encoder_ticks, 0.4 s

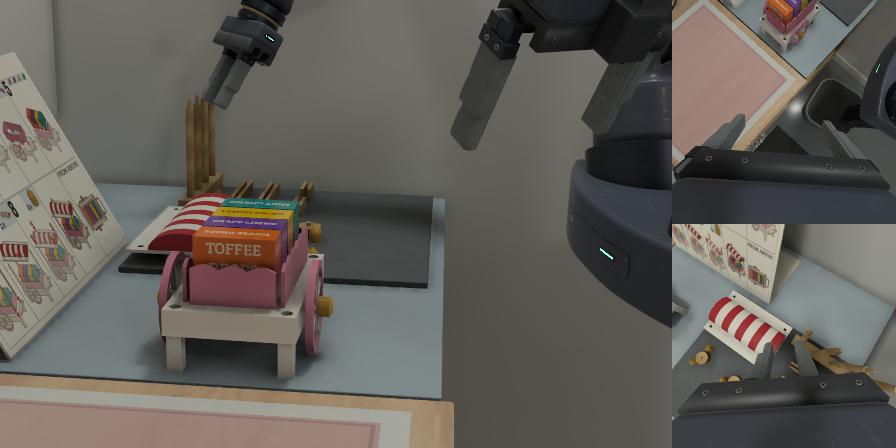R joints 37 40 12 69 4 45 -65, 610 -444 191, 47 24 -85, 48 -88 2, 30. L joints 37 2 -3 97 13 74 -107, 356 403 315, 22 -41 -89, -88 -47 0, 110. Torso joints 565. Base. Camera 546 1111 444, -7 -96 -28, -100 7 2
2466,2502,2184,2831,2088,2563,1307,30,2471,2075,2011,3153,2190,2891,827,110,565,0,0,2048

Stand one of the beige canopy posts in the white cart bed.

2507,2554,2196,2756,2120,2564,1294,30,2471,2075,2011,3154,2190,2891,827,110,565,0,0,2048
